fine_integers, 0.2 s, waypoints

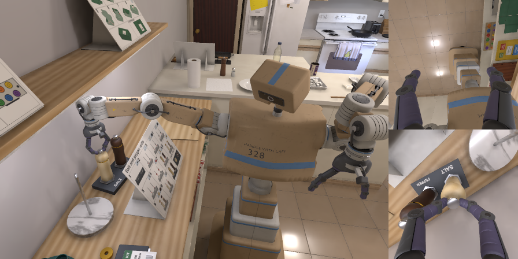R 208 -772 213, 1 0 -100, 81 -59 1, 16, tips 0 -17 145, 0 16 146. L 378 157 343, 0 0 -100, 0 -100 0, 126, tips 0 75 146, 0 -74 147. Base. Camera 948 -182 902, -81 -16 -56, -20 98 1
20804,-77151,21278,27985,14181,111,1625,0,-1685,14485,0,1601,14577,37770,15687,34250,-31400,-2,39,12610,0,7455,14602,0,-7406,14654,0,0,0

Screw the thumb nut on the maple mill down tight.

20831,-77148,21217,28130,14099,38,176,0,-285,13885,0,-500,13677,37775,15687,34248,-31394,1,37,12610,0,7455,14602,0,-7406,14654,0,-10,5
